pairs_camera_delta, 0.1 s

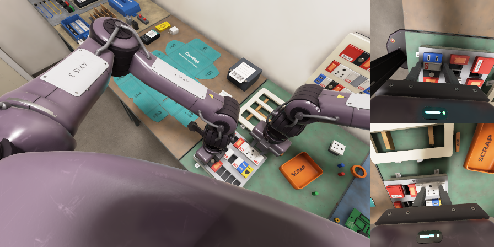R 270 91 654, 0 46 89, 69 65 -33, 33. L 88 125 673, 0 45 89, 73 -61 31, 56. Base. Camera 713, 0 -46 -89

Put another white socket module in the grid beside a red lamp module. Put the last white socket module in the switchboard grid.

R: position x=+0 y=-2 z=+1 rotation rx=+0.0 ry=-0.3 rz=-0.4 | L: position x=+0 y=-2 z=-3 rotation rx=+0.0 ry=-0.1 rz=+0.0 | base forward=+0 left=+0 turn_left=+0.0
